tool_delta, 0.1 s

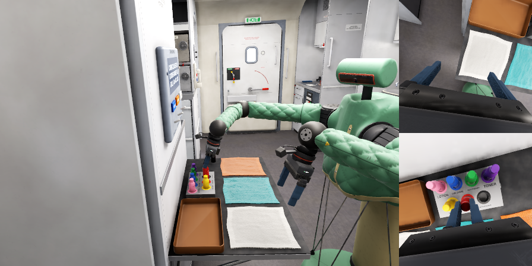R 2 560 1184, -34 94 1, 4 0 100, 20. L 268 458 729, -34 94 1, 2 0 100, 110. Base. Camera 694, -2 31 95, 100 5 0

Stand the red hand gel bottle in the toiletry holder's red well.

R498500506500500500495 L499500501 B500500500
